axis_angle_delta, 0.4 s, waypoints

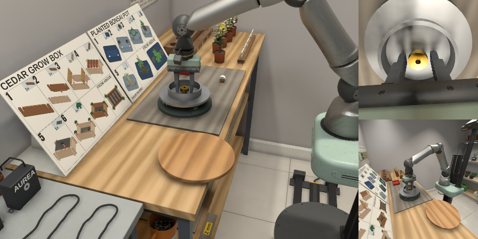R 605 100 76, 0 0 -100, 98 18 0, 39. Base. Camera 257 1136 636, 28 -80 -53, -95 -33 -2

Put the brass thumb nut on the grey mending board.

position: 0.0 0.0 0.0; rotation: -0.01 0.00 -1.00 50.1
